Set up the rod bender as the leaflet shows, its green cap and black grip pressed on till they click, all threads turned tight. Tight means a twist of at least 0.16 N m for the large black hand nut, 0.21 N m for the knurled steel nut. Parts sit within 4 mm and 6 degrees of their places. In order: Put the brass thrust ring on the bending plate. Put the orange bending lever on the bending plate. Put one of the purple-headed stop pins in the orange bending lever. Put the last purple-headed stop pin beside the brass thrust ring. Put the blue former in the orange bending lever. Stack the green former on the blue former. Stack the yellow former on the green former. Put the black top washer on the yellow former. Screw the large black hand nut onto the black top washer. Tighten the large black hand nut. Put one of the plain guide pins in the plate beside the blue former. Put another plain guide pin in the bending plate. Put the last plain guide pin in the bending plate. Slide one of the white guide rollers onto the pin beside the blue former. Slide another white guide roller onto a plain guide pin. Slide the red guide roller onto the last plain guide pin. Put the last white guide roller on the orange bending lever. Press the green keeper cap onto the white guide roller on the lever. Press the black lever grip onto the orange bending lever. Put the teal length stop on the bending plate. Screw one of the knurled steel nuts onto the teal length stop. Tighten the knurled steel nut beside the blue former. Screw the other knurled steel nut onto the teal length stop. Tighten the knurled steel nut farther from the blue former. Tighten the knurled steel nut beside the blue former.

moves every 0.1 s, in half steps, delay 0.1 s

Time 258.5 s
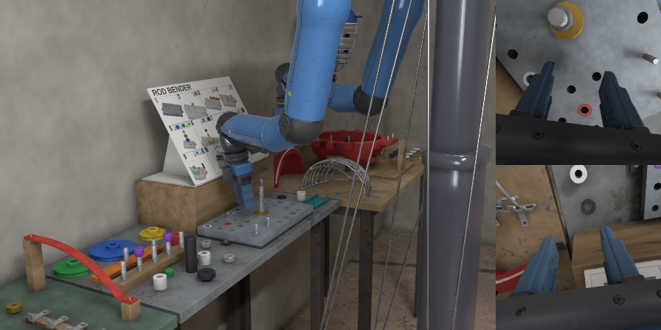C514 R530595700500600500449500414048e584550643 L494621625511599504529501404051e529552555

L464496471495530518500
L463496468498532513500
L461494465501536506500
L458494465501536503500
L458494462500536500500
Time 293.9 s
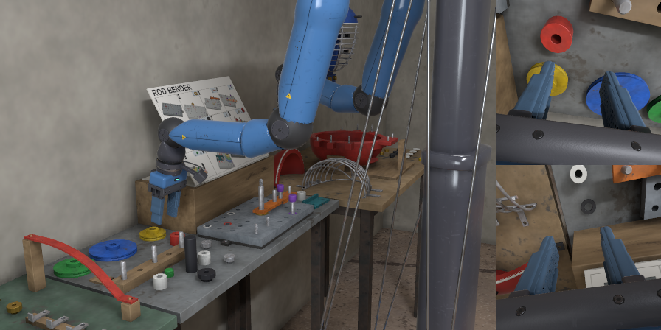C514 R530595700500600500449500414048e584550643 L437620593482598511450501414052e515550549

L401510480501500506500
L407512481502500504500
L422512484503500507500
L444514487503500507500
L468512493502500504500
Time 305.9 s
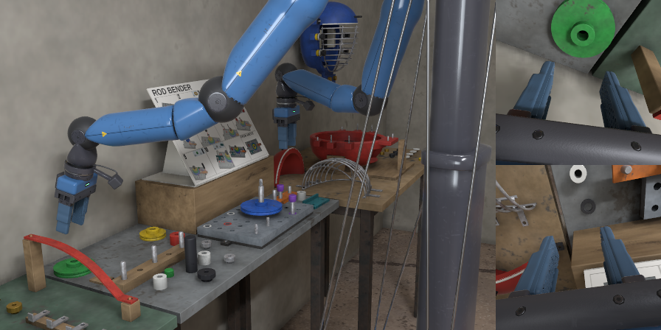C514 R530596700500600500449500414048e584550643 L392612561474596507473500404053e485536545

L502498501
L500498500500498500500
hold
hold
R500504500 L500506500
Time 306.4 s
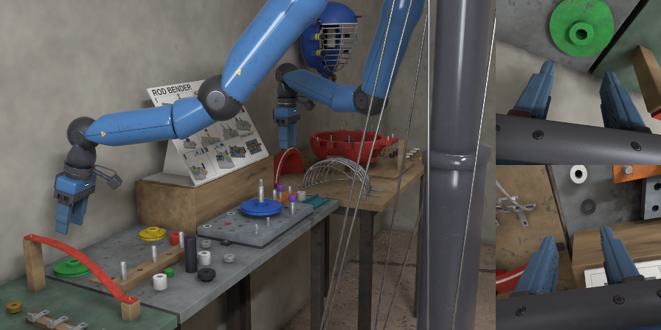C514 R530596700500600500449500414048e584550643 L392612561473596507474500404053e485536545

R500518500e499518502 L502518501e503520499
R501534498e499536502 L502532501e503540499
R501542498e500544500 L502544501e501546498
R500542500e500542500 L497544501e500542500
R500538500e499540502 L498538499e501542498
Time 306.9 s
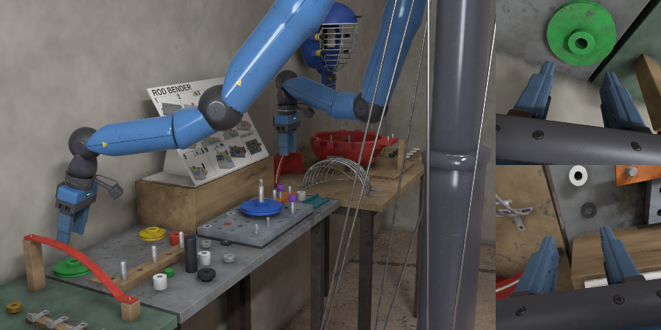C514 R530604700500600500449500414048e585559643 L392620561473596507474500404053e485545545

R500524500e499528502 L501522498e503530499
hold
hold
hold
hold
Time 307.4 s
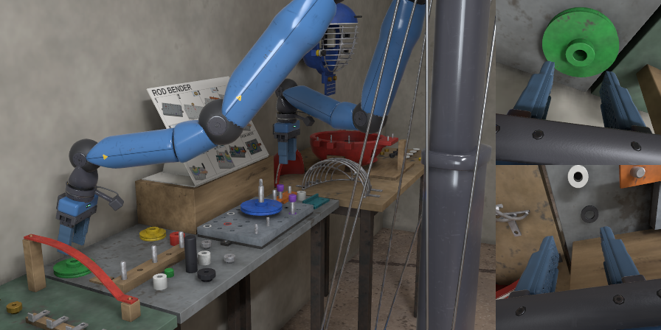C514 R530608700500600500449500414048e584563643 L392624561473596507474500404053e485548545

hold
L499510502
L499520502
L500532500
L500538500
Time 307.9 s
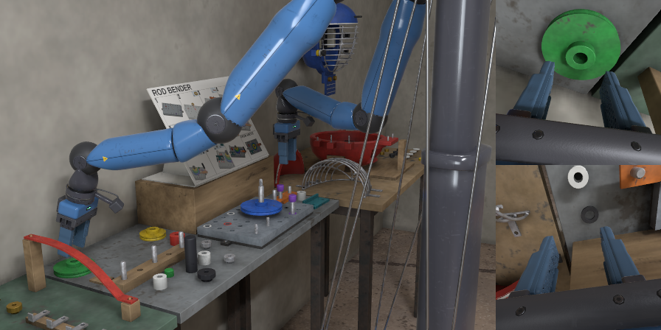C514 R530608700500600500449500414048e584563643 L392627561473596507474500404053e483547545

L500532500
L500522500
L500510500
hold
hold
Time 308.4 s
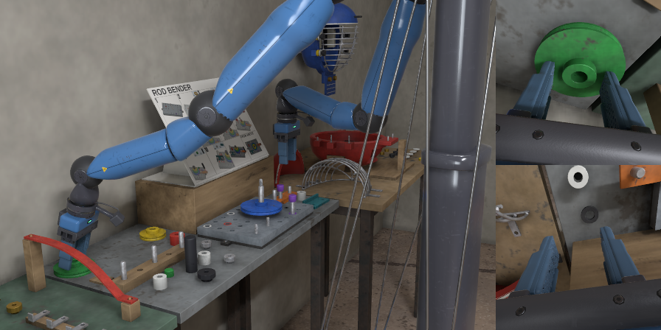C514 R530608700500600500449500414048e584563643 L392634561473596507473500404053e480544546

L500500500502500501460
L500500500502500501460
L501500498500500500460
hold
L500500500500500500460
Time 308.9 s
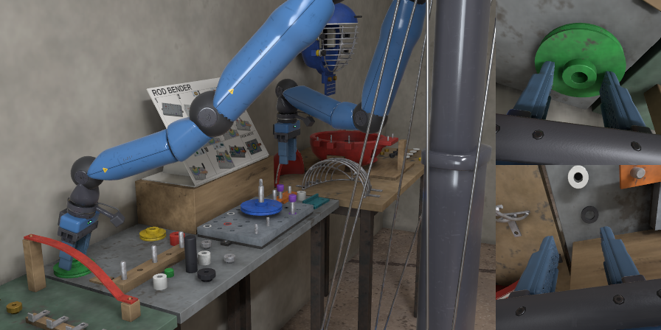C514 R530608700500600500449500414048e584563643 L392634561473596508473500404040e480544545

L500500500500500500465
hold
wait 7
L499502502
hold
L500502500
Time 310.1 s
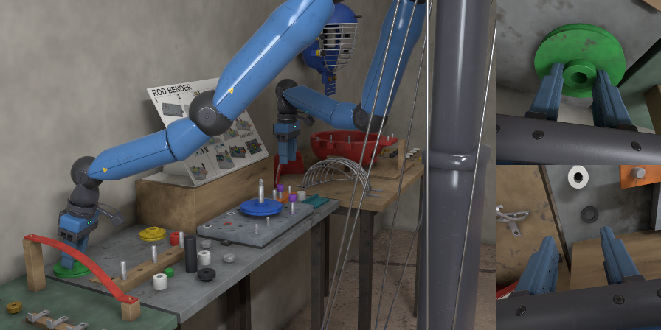C514 R530608700500600500449500414048e584563643 L392634561473596508473500404035e479544545

hold
hold
L504488501500502500500
L512472503500504500500
L529460510500504500500
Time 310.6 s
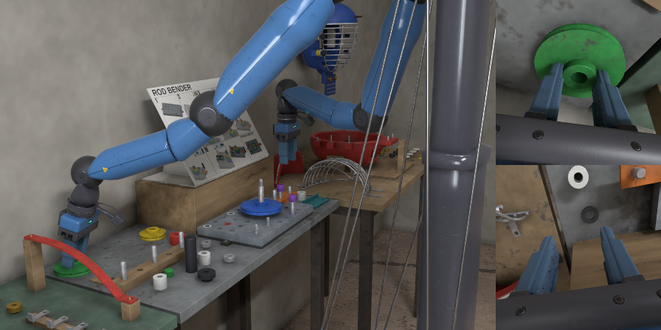C514 R530608700500600500449500414048e584563643 L393632561473596508472500404035e483547545

L552454515500506500500
L572454519500506500500
L588458523500504500500
L598466527500504500500
L600472526500504500500
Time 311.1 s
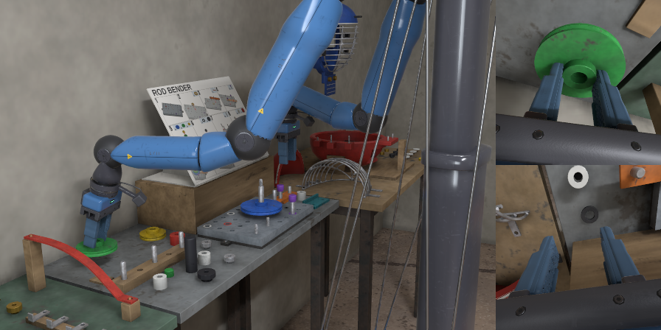C514 R530608700500600500449500414048e584563643 L411621566473596509468500405035e507561544

L599476528500504500500
L600478530500504500500
L599476532500504500500
L598476537501506498500
L597478543501506498500
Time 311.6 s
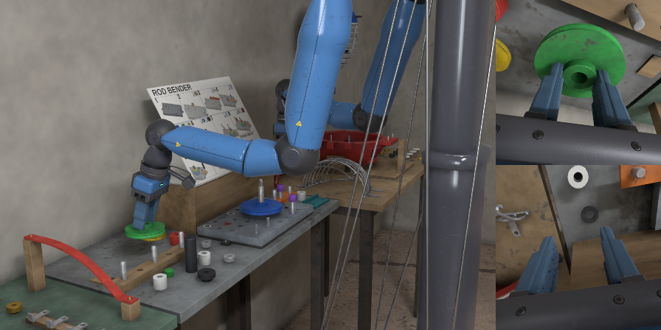C514 R530608700500600500449500414048e584563643 L439614575474596510464500407035e530567540

L595478549500506500500
L590476553500506500500
L587476558501506498500
L585478564501506498500
L580478570
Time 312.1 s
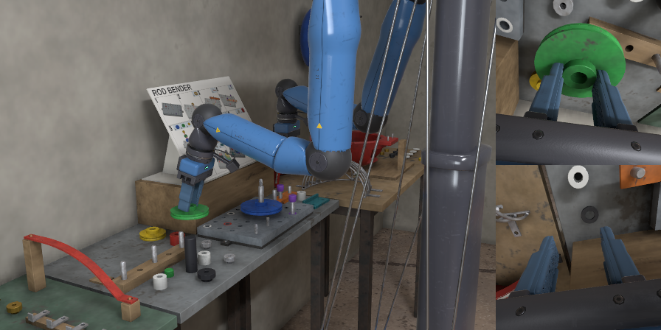C514 R530608700500600500449500414048e584563643 L464608589474596511459500409035e542567535

L577476573500504500500
L573476578500506500500
L570478583503506499500
L567478583501504498500
L566478585501504498500
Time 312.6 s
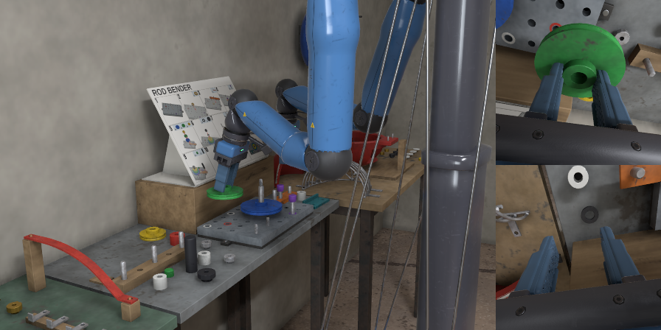C514 R530608700500600500449501414048e584563643 L485601610475596512455500411035e539567538

L565480586501504498500
L564484584500506500500
L562490580500506500500
L551498565501506498500
L535508545501506498500
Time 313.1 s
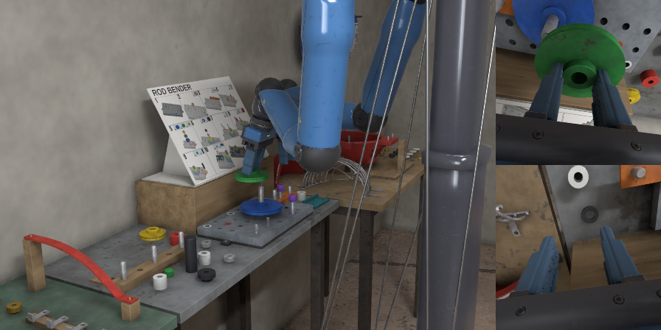C514 R530608700500600500449500414048e584563643 L502598633475596513451499413035e536566552

L519510525
L506504509502502501500
hold
hold
hold
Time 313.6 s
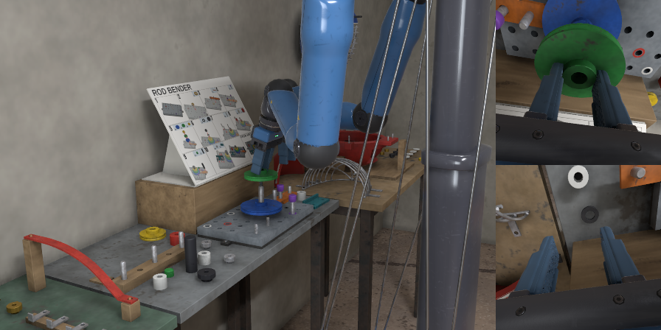C514 R530608700500600500449500414048e584563643 L505599637476596514449500414035e536566554

L501506503
L501516503
L499524502
L500530500
L501534498
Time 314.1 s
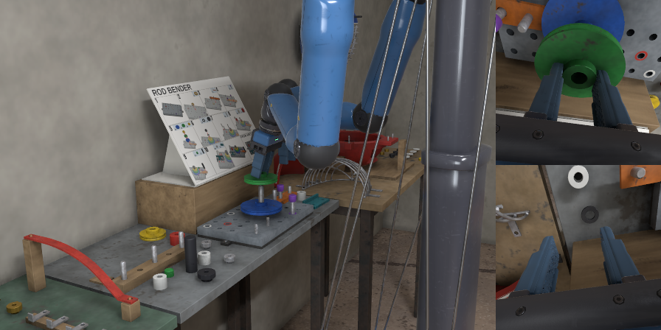C514 R530608700500600500449500414048e584563643 L505604638476596514449500414035e536566553

L501536498
L500540500
L500544500
L501536498
L501522498
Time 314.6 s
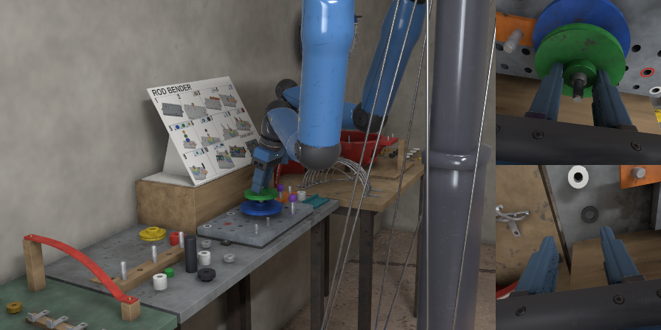C514 R530608700500600500449500414048e584563643 L505616638476596514449500414035e537566551

L500508500
hold
hold
L500500500500500500512
hold
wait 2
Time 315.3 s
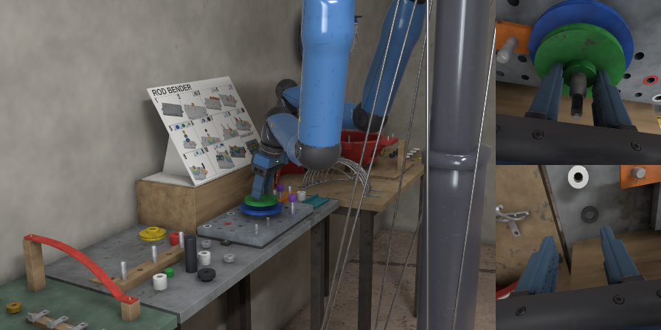C514 R530608700500600500449500414048e584563643 L505618638476596515449500414035e537566551

hold
hold
L501492498
L501478498
L499456497499500497500
